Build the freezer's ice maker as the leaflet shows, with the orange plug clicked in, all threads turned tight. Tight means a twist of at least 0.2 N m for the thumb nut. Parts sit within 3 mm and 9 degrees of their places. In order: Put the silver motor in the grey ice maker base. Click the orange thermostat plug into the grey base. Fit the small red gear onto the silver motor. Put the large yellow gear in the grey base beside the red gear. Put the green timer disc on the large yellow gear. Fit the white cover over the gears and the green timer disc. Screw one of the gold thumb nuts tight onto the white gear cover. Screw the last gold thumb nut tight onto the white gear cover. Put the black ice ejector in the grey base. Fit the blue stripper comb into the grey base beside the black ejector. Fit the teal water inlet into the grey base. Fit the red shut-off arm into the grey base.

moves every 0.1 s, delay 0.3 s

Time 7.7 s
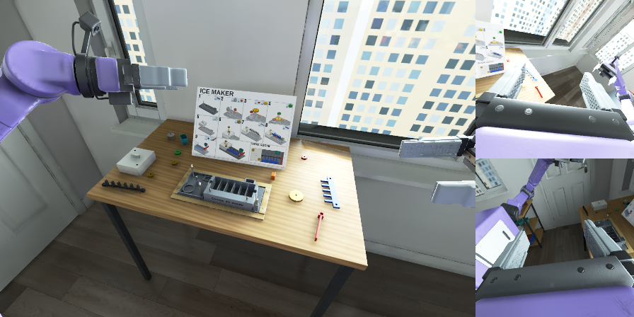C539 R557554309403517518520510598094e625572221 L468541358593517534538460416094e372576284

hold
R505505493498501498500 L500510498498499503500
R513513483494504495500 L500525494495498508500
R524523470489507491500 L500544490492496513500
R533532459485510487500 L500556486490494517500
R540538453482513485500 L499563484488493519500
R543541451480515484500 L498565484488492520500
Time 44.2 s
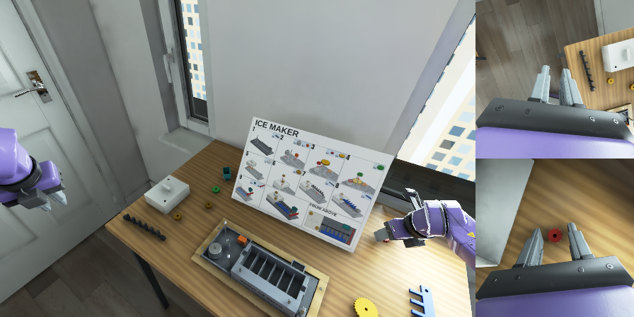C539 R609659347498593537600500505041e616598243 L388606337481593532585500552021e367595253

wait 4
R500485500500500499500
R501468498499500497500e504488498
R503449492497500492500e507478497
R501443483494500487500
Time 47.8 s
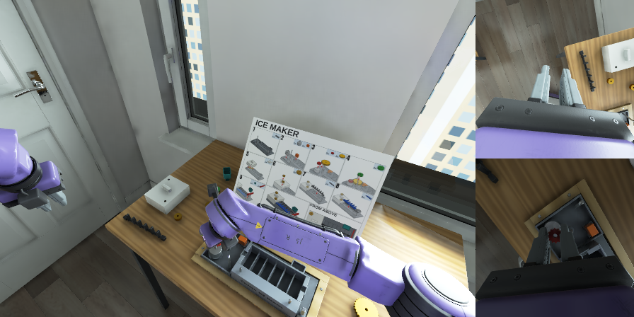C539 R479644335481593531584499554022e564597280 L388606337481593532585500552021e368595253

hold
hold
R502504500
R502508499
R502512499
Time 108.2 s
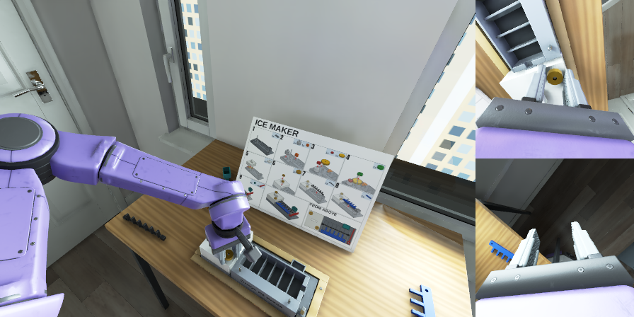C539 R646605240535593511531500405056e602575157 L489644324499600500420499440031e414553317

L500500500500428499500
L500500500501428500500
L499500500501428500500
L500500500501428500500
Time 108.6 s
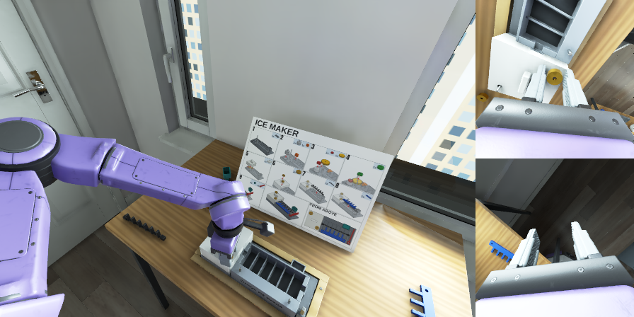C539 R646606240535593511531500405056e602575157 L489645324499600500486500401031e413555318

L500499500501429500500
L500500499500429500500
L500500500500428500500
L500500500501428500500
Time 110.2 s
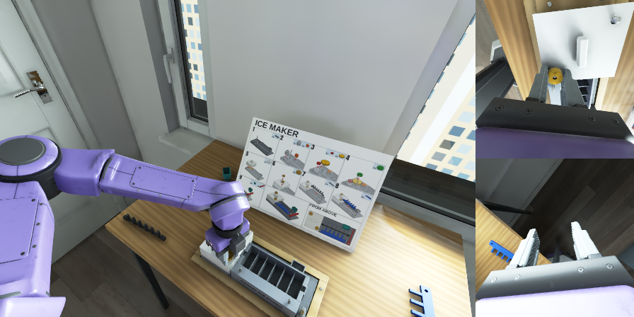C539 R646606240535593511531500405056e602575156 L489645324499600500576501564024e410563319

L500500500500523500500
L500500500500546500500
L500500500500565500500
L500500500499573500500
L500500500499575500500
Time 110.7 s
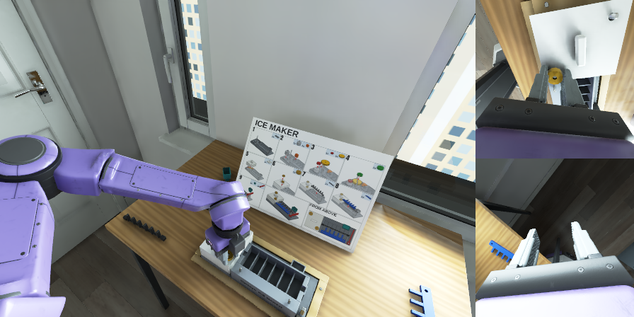C539 R646606240535593511531500405056e602575156 L489645324499600500587501549024e411562319

L500500500499576500500
L500500500499576500500
L500500500499576500500
L500500500499576500500
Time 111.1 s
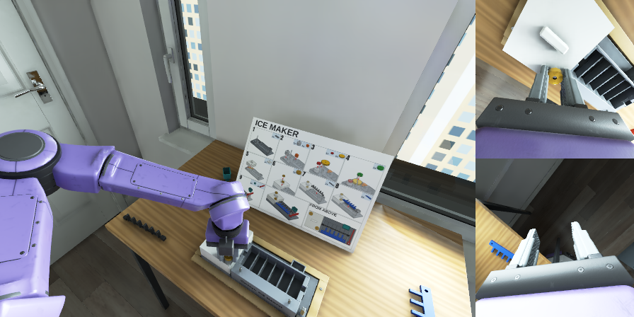C539 R647606240536593511531500405056e602575156 L489645324499600500596501472024e412559318

L501500500499577500500
L501500500499577499500
L501500500499576500500
L501500500499576499500
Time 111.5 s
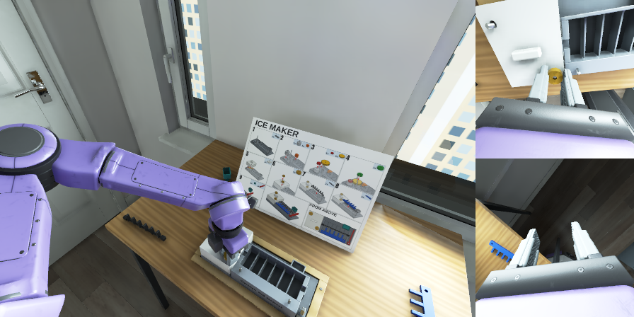C539 R647606240536593511531500405056e602575156 L489645324499600500544501410024e413556318

L501500500499576500500
L501500500499577500500
L501500500499577500500
L501500499499576500500
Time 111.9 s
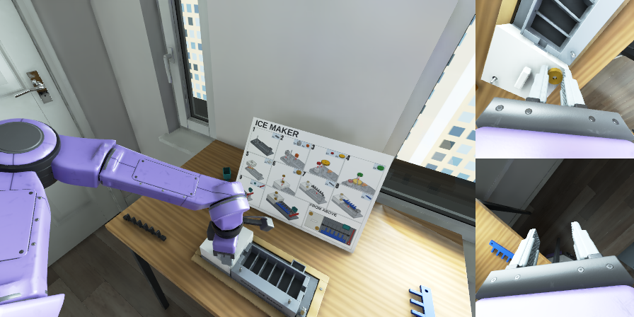C539 R647606240536593511531500405056e602575156 L489645324499600500463500407024e414554317

L500500499499576500500
L500500499499576500500
L500500499499573500500
L500500499499553500500
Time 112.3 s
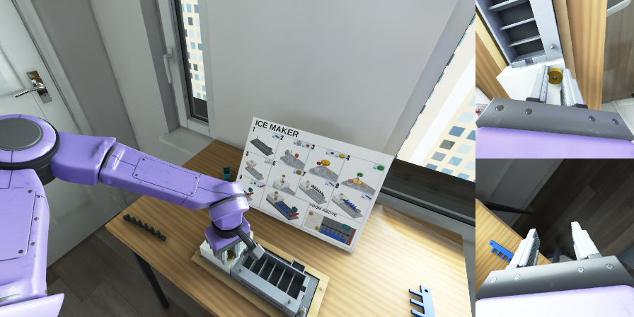C539 R647606240536593511531500405056e602575156 L489645324499600500406500465024e415552317

L500500499500531500500
hold
hold
hold
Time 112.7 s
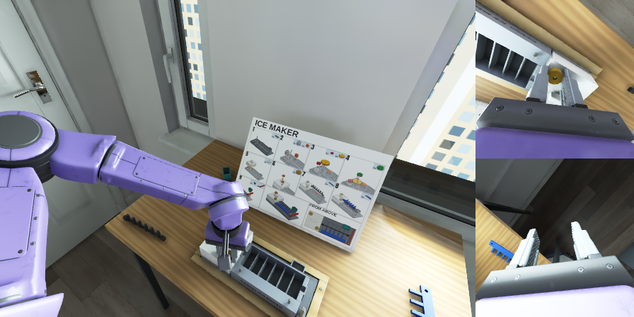C539 R646606240535593511531500405056e602575156 L489645324499600500404499528024e415551317

hold
L500500499500513501500
L500500499500523501500
L500500499500523501500
L500500500499515500500
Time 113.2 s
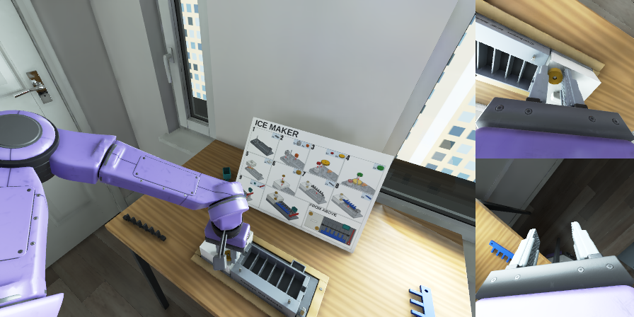C539 R646606240535593511531500405056e602575156 L489645324500600500405500532024e415551316

hold
hold
hold
hold
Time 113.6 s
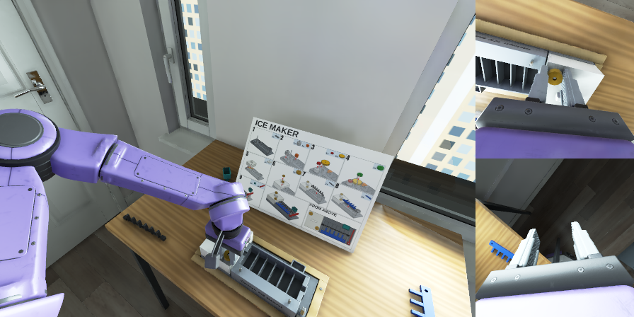C539 R647606240535593511531500405056e602575157 L489645324499600500414499551025e416551317

L501500501500501500510
L501500501500501500506
hold
hold
L499492499
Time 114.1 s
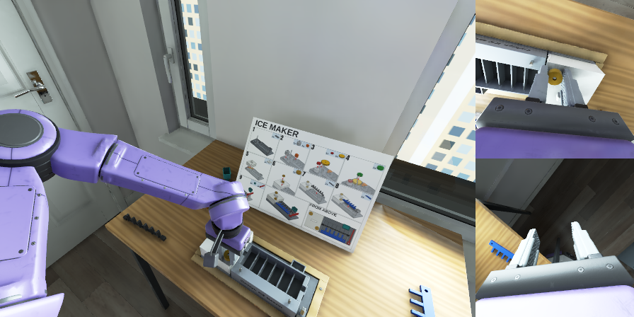C539 R647606240535593511531500405056e602575157 L489645324499600500414499552035e416551317

L499478500
L496469511503494498500
L491471529506484496500
L485483549509475494515
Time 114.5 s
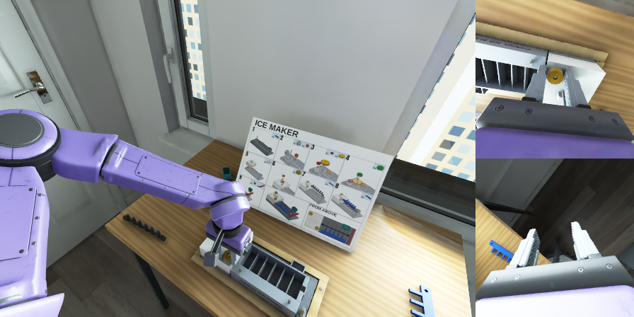C539 R646606240535593511531500405056e602575156 L489644324499600500415499552031e415550316

L480499562510468493500
L477510568508465493500
L476517569505464494500
L475519569501464496500
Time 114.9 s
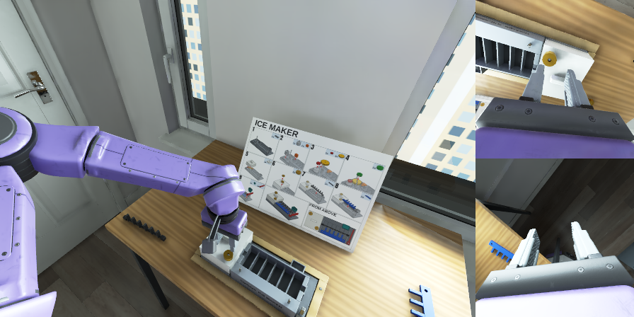C539 R646606240535593511531500405056e602575157 L486636334503600506407500537046e408549313

L474520568498464498500
L474520567494464500500
L474521565490464501500
L478524556489469502500
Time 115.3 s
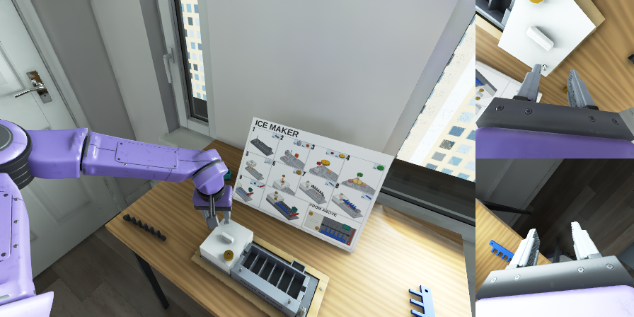C539 R646606240535593511531500405056e602575156 L479641355505599512400505499046e407554315

L484527542491477502500
L491526525495486501500
L496517512498493501500
L499508504
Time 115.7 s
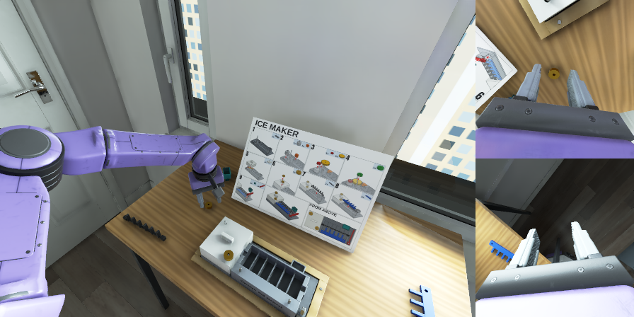C539 R646606240536593511531500405056e602575156 L471647375501600503408502462046e416561320

hold
hold
hold
L500509498
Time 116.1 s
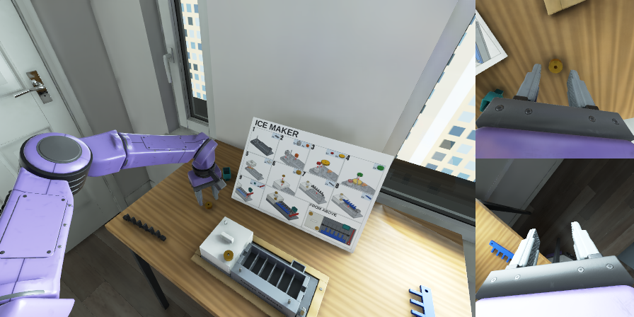C539 R646606240536593511531500405056e602575156 L470653379500600500411500454046e419564322

L501516497
L501523496500499499500
L501522498
L500516499
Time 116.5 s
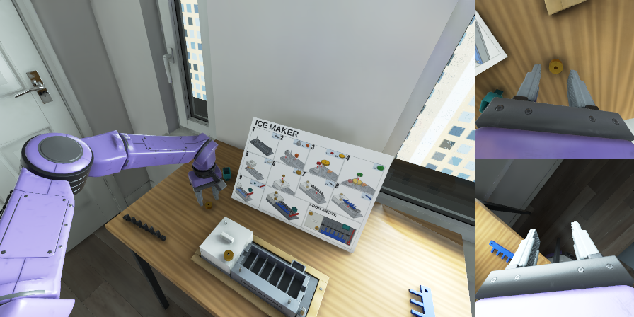C539 R646606240535593511531500405056e602575156 L470655379499600500411500454046e419565322

hold
hold
hold
L500500500
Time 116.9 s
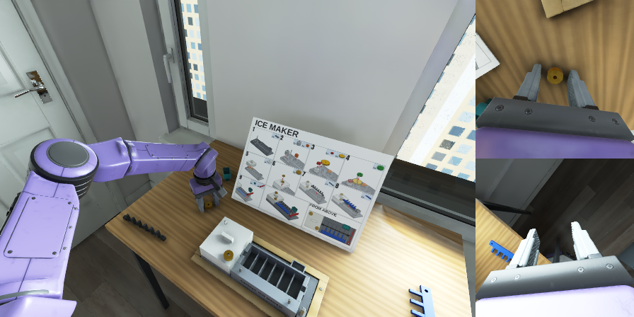C539 R646606240535593511531500405056e602575156 L470660378500600500412500453046e419568323

hold
L500500500500500500460
L500500500500500500460
L500500500500500500460
L500500500500500500476
hold
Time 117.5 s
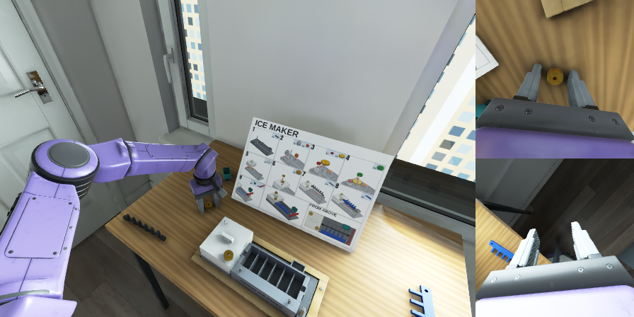C539 R646606240535593511531500405056e602575156 L470661379500600500412500453031e419568323

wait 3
L500486499
L502473496500497500500
L508462486501487500500
L515461474501475500500
L520465465501466500500
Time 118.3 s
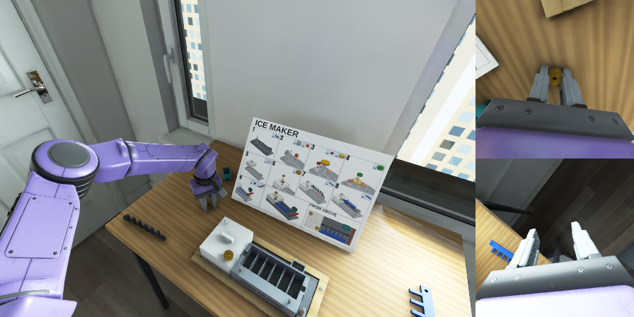C539 R646606240535593511531500405056e602575156 L470659378500600500412500453023e419566322

L523469461500462500500
L523473459500460499500
L523475459499460499500
L523476459499460499500
